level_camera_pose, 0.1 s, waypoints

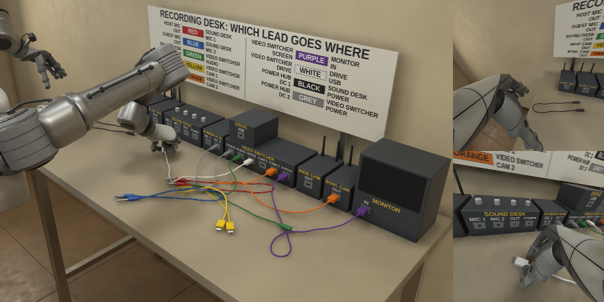R -217 733 1449, -10 91 41, 97 0 24, 11, tips 16 31 123, 18 70 124, 7 47 80, -11 44 71. L -614 516 1579, 42 91 -2, -6 0 -100, 104, tips 9 10 133, 25 -112 135, 6 -113 135, -11 -113 131. Base. Camera 1609, 0 45 89, 100 0 0
R446683612490591541597500524011t500500500i500500500m500500500r500500500 L346629645542591498494500400104t500500500i500500500m500500500r500500500 B500500500

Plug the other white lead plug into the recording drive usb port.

R445687614490591541597500524012t500499500i500501500 L346629645542591498493501400104
